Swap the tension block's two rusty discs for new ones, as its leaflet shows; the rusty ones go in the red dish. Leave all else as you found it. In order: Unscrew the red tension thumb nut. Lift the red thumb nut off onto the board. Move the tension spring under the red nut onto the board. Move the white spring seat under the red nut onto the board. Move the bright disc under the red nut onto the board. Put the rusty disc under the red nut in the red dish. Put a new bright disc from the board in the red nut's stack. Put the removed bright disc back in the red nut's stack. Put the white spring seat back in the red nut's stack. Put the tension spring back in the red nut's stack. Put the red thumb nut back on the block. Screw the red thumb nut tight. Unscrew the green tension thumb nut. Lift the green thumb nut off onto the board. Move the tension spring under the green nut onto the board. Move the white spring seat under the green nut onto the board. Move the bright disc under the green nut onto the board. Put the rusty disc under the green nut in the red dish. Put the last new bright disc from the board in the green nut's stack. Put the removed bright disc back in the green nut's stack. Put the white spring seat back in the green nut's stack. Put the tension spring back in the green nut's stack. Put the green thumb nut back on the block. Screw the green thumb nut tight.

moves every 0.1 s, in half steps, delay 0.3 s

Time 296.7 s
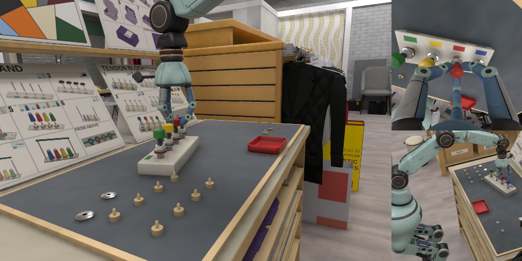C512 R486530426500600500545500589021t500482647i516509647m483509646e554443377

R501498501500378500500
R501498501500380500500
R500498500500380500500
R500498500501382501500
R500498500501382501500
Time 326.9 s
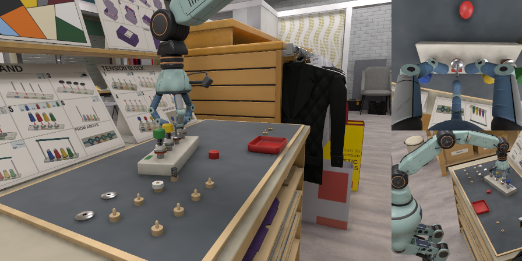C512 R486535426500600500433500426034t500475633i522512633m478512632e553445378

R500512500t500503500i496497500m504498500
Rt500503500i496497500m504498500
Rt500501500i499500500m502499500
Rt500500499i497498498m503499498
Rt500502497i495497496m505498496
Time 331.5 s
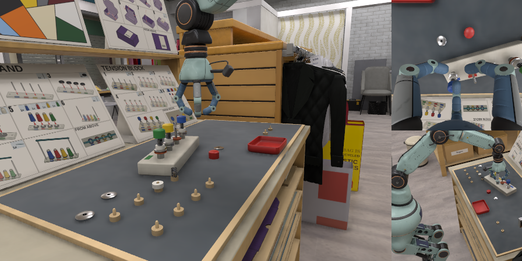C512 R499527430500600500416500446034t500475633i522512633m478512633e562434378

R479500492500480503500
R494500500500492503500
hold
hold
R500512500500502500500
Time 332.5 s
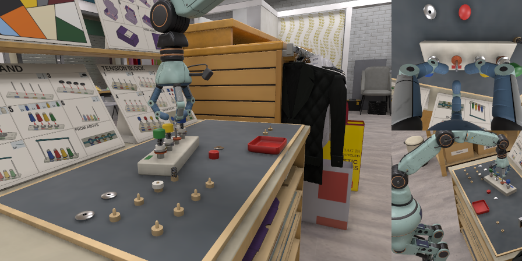C512 R486530426500600500433500426034t500475633i522512633m478512633e554443377

R500536500
R500524500i496498500
R500512500t500503500i496497500m504497500
Rt500503500i496497500m504497500
Rt500498500i499500500m500499500
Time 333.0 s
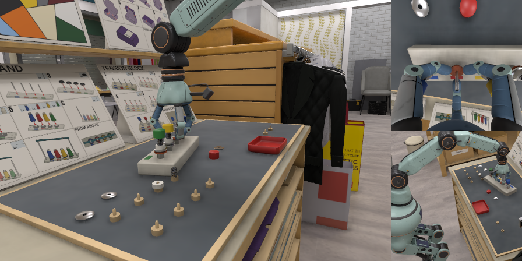C512 R486542426500600500433500426025t500481633i518511633m482511633e552447379

Rt500500498i497498497m503498497
Rt500502497i495497496m505497496
hold
R501498501m504498498
R501484501t500501500i497499499m503499499
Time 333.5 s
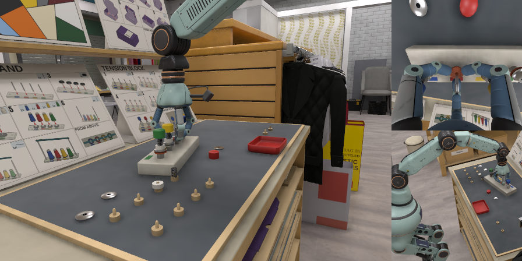C512 R486543426500600500433500426022t500481632i516509632m484509632e552447379

R501466501i497498498
R500448500m503498498
R500440500
R500438500t500501499
R504442502i498499499
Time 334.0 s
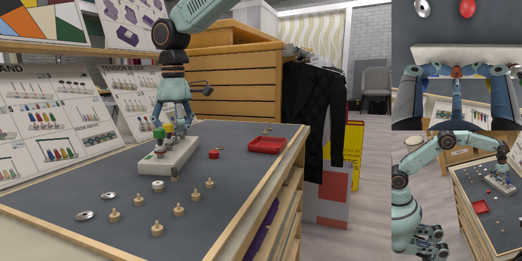C512 R486538426500600500433500426022t500481632i516509632m484510633e552446378

R518460502
R540478501
R566500504
R588514506
R596522506t500502499i497499499
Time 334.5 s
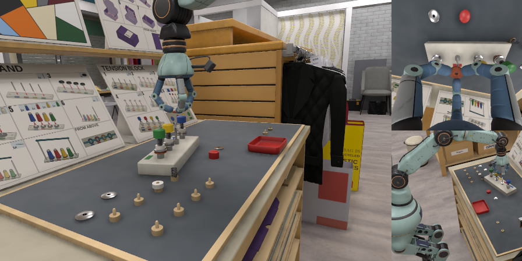C512 R489524427499600500433500426022t500481632i516509632m484509632e556440376

R597524505m503497498
R600524505t500503498i496499498
R600524505m504497498
R600524505
R599524506i497498498m504497497
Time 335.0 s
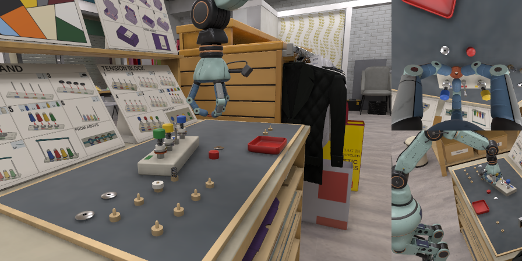C512 R513529428499600500433499426021t500480632i516509632m484509632e568426374

R593524506
R589522504
R569516504
R547512503
R523506501
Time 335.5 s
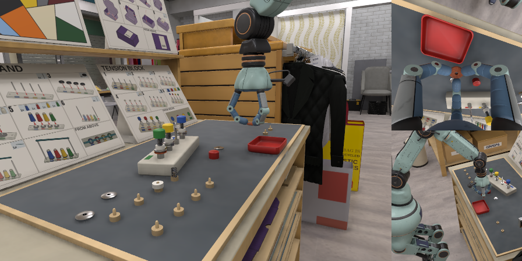C512 R539535429499600500433499426021t500481632i515509632m484509632e579419373

hold
hold
hold
R500514503500500497500
R498528504
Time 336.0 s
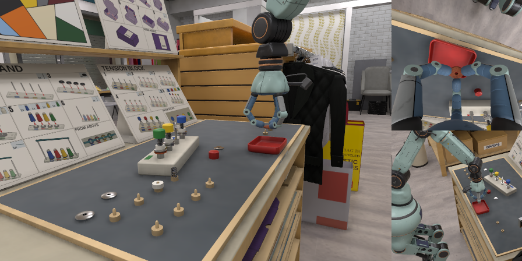C512 R548537429499600500433499426021t500481632i515509632m484509632e582417373

R498536504
R500536503
R500534500
R500528500t500502499i498499499m503498498
R500516500t500501500i499499500m501499500
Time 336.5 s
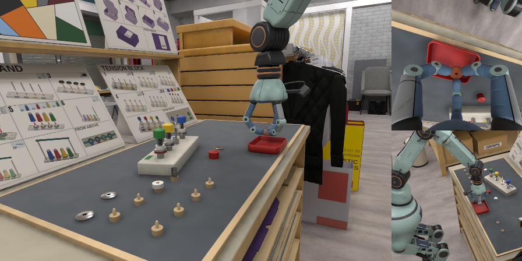C512 R548543430501600500433500426021t500481632i515509632m484509632e580419376

R500506500t500499500i501501500m499501500
Rt500497500i503502500m497502500
Rt500495500i504503500m496503500
Ri505503500m496502500
hold
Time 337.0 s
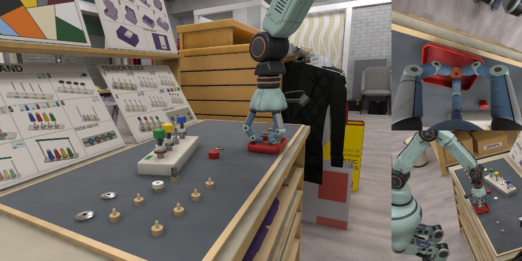C512 R548548430501600500433500426022t500480632i516509632m483509632e578422379

Ri502501500
Rm499501500
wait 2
R500482500
R500460500i501500500
R497438497
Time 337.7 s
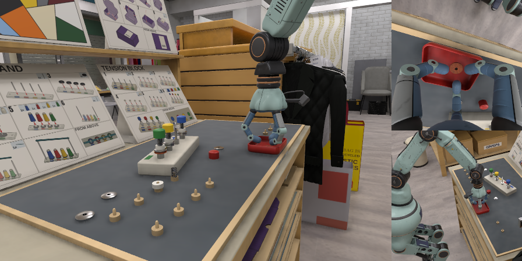C512 R548548430501600500433500426033t500475632i521512632m479512632e578422379

R490424493
R474424481
R457430469500500500500
R439452456
R425474447
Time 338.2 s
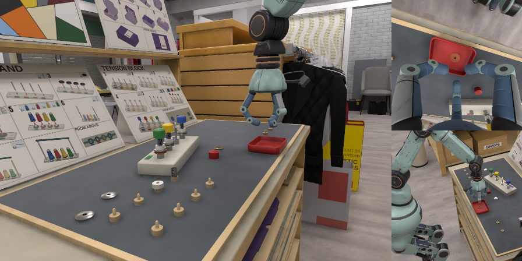C512 R546534429501600500433500426034t500475632i522512632m478512632e582417373

R418490442
R417498438
R417500438
R417500438
R416502439
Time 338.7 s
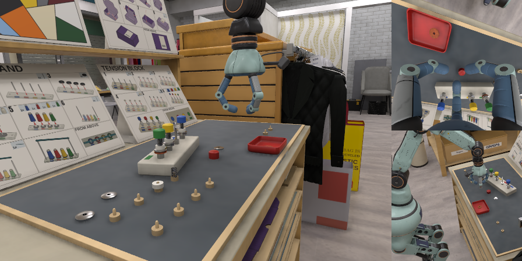C512 R528525416501600501433501426034t500475632i522512632m478512632e580414365

R416502439
R419508439
R419516439
R420526441
R423532444
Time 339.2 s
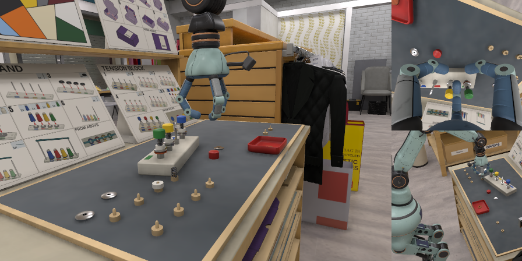C512 R504525399501600501433501426034t500475632i522512632m478512632e570418361

R423536444
R424538442
R421540442
R424540445
R427538445
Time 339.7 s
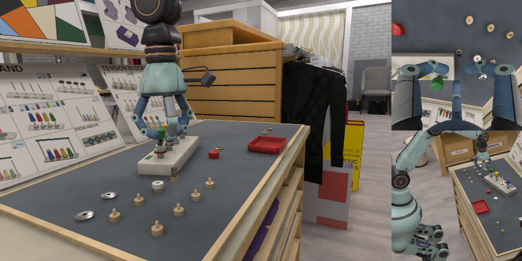C512 R482533383501600500433501426034t500475632i522512632m478512632e556428358

R430536448
R446528460
R464518473
R483508488
R494502497
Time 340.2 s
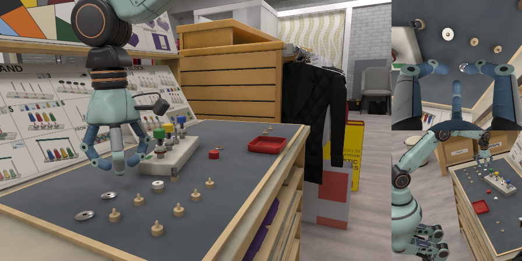C512 R463543369501600501433501426034t500475632i522512632m478512632e542445353

hold
hold
R500512500
R500522497499500501500
R500530497
R500532497t500505500i496498500m504498500
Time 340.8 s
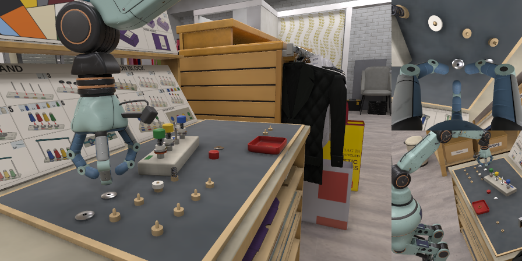C512 R459545366501600500433501426034t500475632i522512632m478512632e539450351

R499530499
R500522500i496498500m504498500
R500510500t500503500i496498500m504497500
R500502500t500503500i496498500m504497500
Rt500503500i496498500m504498500
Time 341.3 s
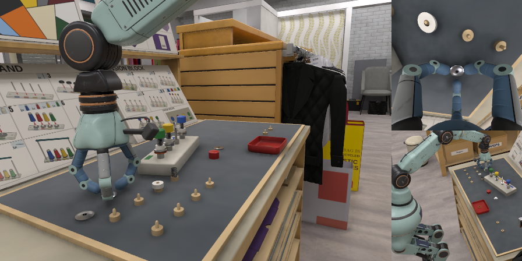C512 R459552366500600500433500426028t500479632i519511633m481511633e537453352

Rt500500499i498499499m502499499
Rt500501498i496497497m505498497
hold
R500500500i496498497m504498497
R500482500m503498498
R501462501
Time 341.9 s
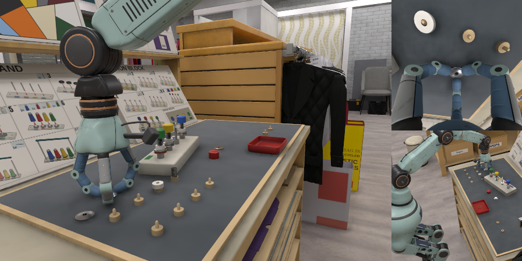C512 R459553366500600500433500426021t500481632i516509633m484509632e537453352

R503444506i497498498
R505434511
R508430523
R516432537
R525444559
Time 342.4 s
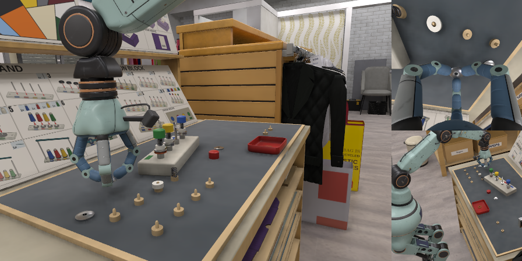C512 R460544367500600500433500426021t500480632i516509632m484509632e539450352

R533458576
R537472589
R541484596
R542488598
R541490599
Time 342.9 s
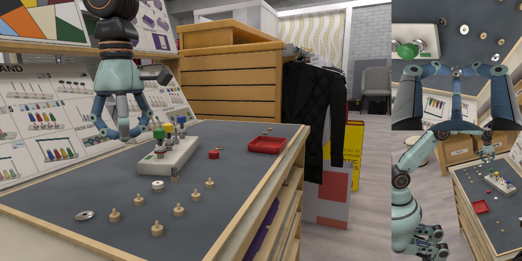C512 R466529381500600500433500426021t500480632i516509632m484509632e545441356

R541490599
R542488598t500503498i498497499m503498498
R541488596
R538490590
R529494569
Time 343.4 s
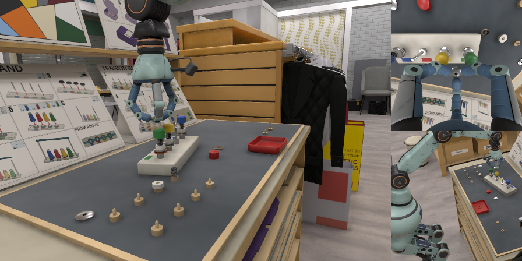C512 R478526408500600499433499426021t500480632i516509632m484509632e551439367

R518496546
R509498522
hold
R500500500
hold
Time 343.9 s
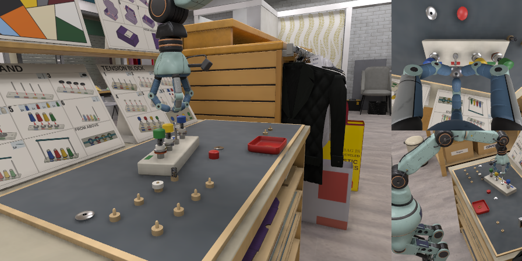C512 R486524426500600499433499426021t500480632i516509632m484509632e555441377

R500502500
R499512499
R499524499
R499530499
R499530499
R500524500
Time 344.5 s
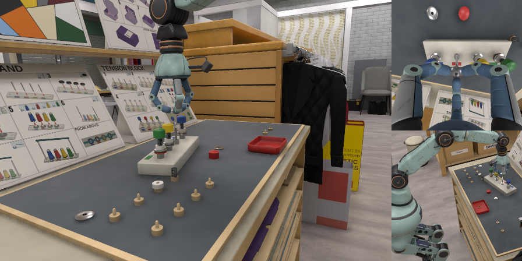C512 R486525426500600500433500426021t500480632i516509632m484509632e555442377

R501520499
R500522500
R500528500
R500534500
R500538500
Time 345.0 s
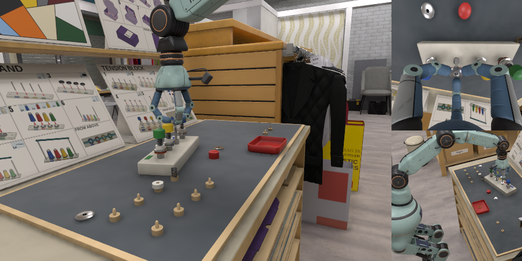C512 R486532426500600500433500426021t500480632i516509632m484509632e553444378

R500534500
R500526500i499497499m502498499
R501516499t500501500i500499500m501499500
Rt500499500i501501500m499501500
Rt500496500i503502500m497502500
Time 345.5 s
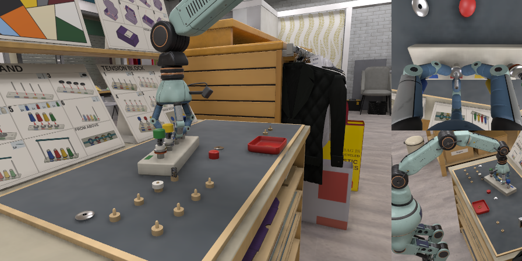C512 R486541426500600500433500426021t500480632i516509632m484509632e552447379

Rt500494500i505503500m496503500
Rt500496500m496503500
Rm497502500
hold
Ri501501500
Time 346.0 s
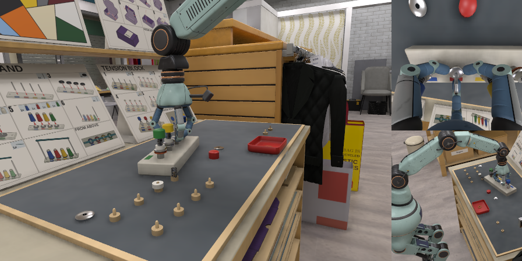C512 R486543426500600500433500426030t500476632i519511632m481511632e552448379

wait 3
R500480500
R500458500
R500444500
R503442503
R517458506
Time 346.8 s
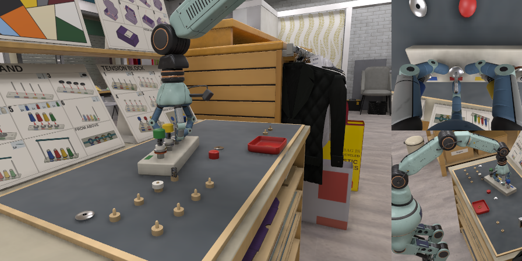C512 R486541426500600500433500426034t500475632i522513632m479512632e552447379

R536476513500504500500
R566490523500520500500
R588498530500536500500
R597506533500544500500
R594518533500546497500
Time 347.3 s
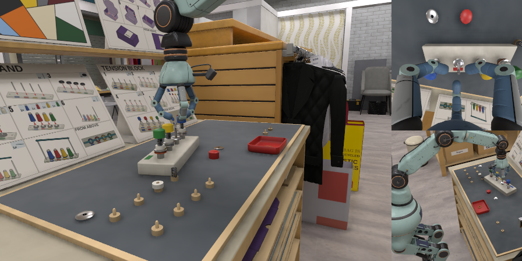C512 R490529427500600500432500427034t500475632i522513632m479512632e556440377

R569544524500546497500
R541566514500546500500
R518564508500546500500
R507548504500542500500
R501526499501526499500
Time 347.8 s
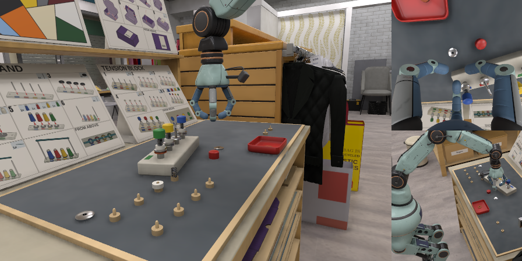C512 R513533435500600500409500459034t500475632i522513632m479512632e567431379

R499508499
hold
hold
R500512500499500501500
R501522501
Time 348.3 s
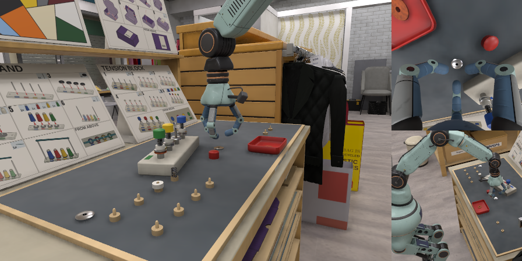C512 R515544436500600501401500487034t500475632i522513632m479512632e565434382

R501530501
R500534500t500505500i496497500m504498500
R500530500
R500522500i496497500m504498500
R500510500500500500500t500503501i496498500m504498500
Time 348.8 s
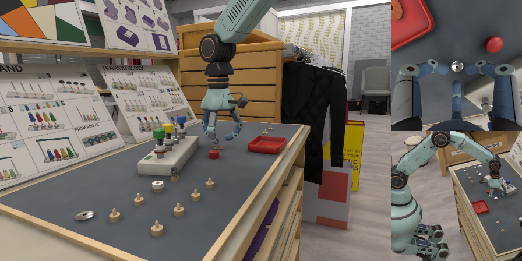C512 R515548436500600500401500487034t500475632i522513632m479512632e564436383

Ri496498500m504498500
Rt500503500i499500500m502499500
R500502500t500499500m501500500
Rt500501499i496498498m503498498
Rt500502498i495497497m505497497
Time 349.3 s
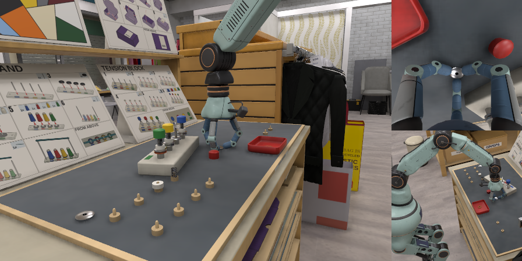C512 R515553436500600500401500487022t500481633i516509633m484509633e563439384

R500498500
R500482500
R500464500500498500500
R494444497500484500500
R487434495500470500500
R472430491500464500500
R458434487499464499500
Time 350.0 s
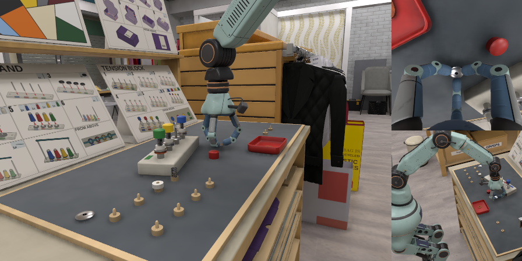C512 R515549436500600500401500486021t500481632i516509633m484509632e564437383

R438440481499464499500
R424450475500462500500
R416462472500462500500
R415468470500464500500
R434478477500464500500
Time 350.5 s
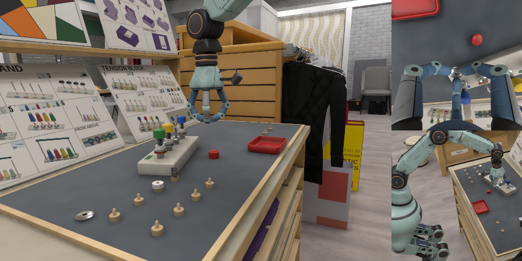C512 R506531433500600500410500456021t500481632i516509633m484509632e564433379

R455486484500466503500
R478494494500478503500
R493498498
hold
hold
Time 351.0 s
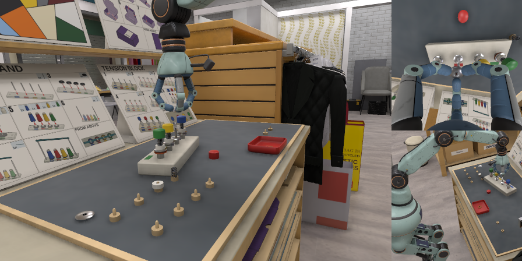C512 R487524427500600500430500428021t500481632i516509633m484509632e555441377

R500512500
R500524500500502500500
R499530499
R499530499
R500526500
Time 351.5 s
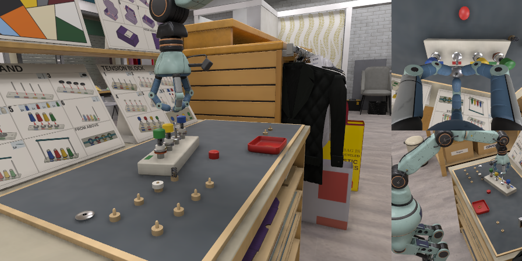C512 R486524426500600500433500426021t500481632i516509633m484509632e555441377

R500518500
R500520500
R501524499
R500530500
R500534500
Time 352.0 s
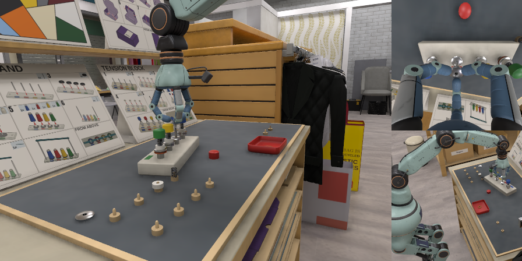C512 R486531426500600500432500426021t500481632i516509633m484509632e553444378

R500532500
R500524500t500502499i496498498m503499499
R500514500t500501499i499499499m501500499
Rt500499500i501501500m499501500
Rt500496500i503502500m497502500
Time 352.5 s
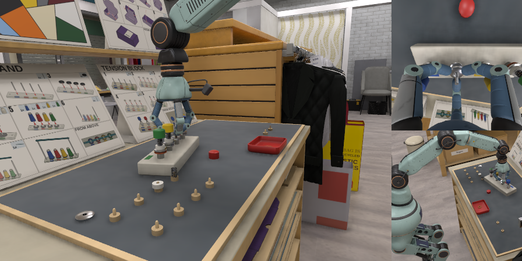C512 R486539426500600500432500426021t500481632i516509633m484509632e552446379

Rt500494500i505503500m495503500
Rm495503500
Rt500498500
hold
hold
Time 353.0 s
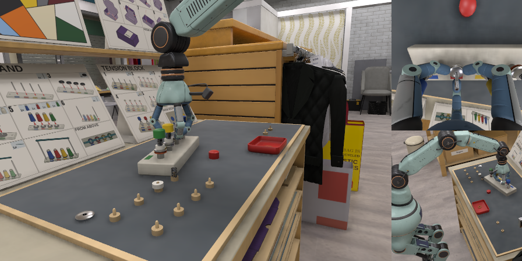C512 R486541426500600500432500426028t500477632i519511633m482511632e552447379

hold
R500480500
R500460500
R500448500
R500446497
R498450477
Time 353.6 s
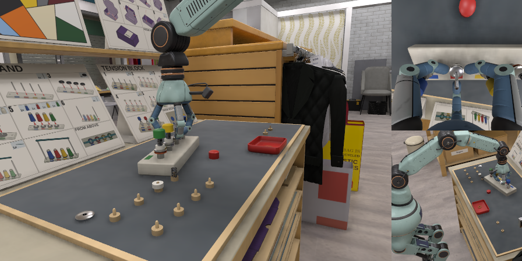C512 R486539426500600500432500426034t500475632i521512633m478513632e552446378

R497458459
R497470453
R497480462
R498490477
hold
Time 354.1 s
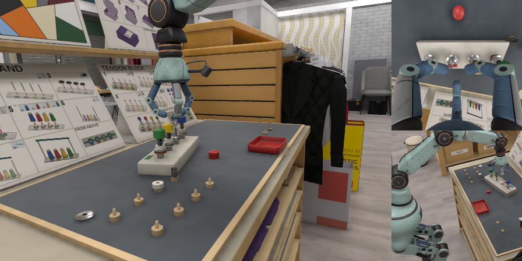C512 R485526422500600500432500426034t500475632i521512633m478513632e555439374

hold
hold
Rt500498502i502501502m498501502
Rt500486510i513507510m488507510
Rt500467516i531518516m470517516
Rt500454512i540523512m460523512
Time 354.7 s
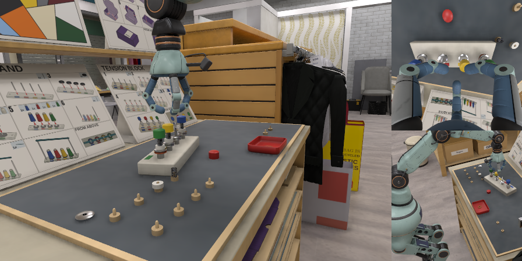C512 R485524416500600500432500426034t500475632i521512633m478513632e556436372

R500498500t500458503i535521503m465520503
Ri522513498m478513498
Ri510506498
hold
hold
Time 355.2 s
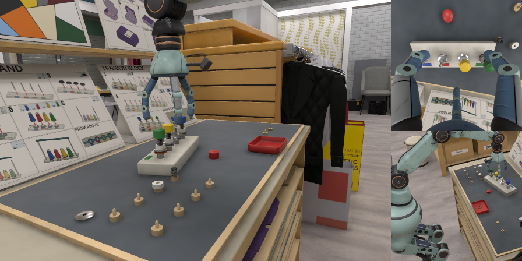C512 R485523416500600500432500426126t500428649i561535649m439535649e556436372

R500504492t500513500i490494500m510494500
R498508483i489494500
R498508477t500511499i491495499m509495499
R498510474t500506499i492495499m509495499
R498512466t500505500i491494500m510494500
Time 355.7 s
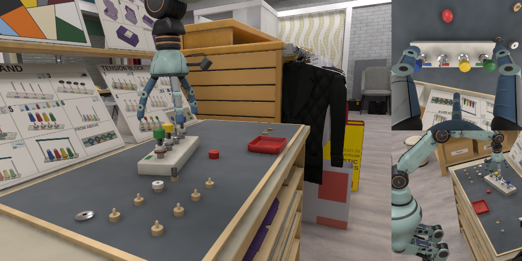C512 R485524416500600500432500426142t500421647i568540647m432540647e556436371

R499516458t500505500i490494500m511494500
R497516453t500506500i490494500m511494500
R496516452t500507500i490494500m511494500
R496518452t500508500i490494500m511494500
R497518450t500508500i490494500m510494500
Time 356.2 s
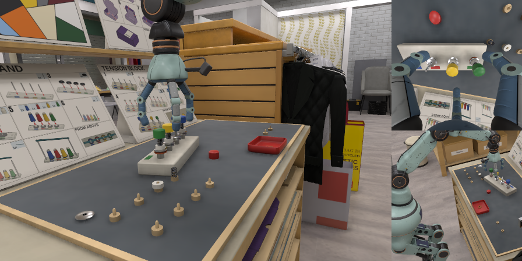C512 R484527407500600500432500426107t500436646i552530647m448530647e556434368

R497518450t500509500i490494500m510494500
R496518452t500509500i489494500m510494500
R495518450t500511500i489494500m510494500
R497518450t500512500i489494500m510494500
R497518450t500512500i489494500m510494500
